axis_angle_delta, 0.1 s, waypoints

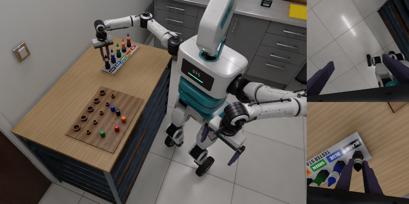R 278 -680 102, -1 -1 -100, 95 -31 -1, 24. L 388 327 308, 0 0 -100, 0 -100 0, 128. Base. Camera 865 448 1129, -43 -46 -78, -74 67 1

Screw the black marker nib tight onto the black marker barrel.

right position: 0.1 0.0 0.1; rotation: 0.00 0.00 -1.00 53.3; gripper: 2.0
left position: 0.0 0.0 -0.1
base: 0.0 0.0 0.0
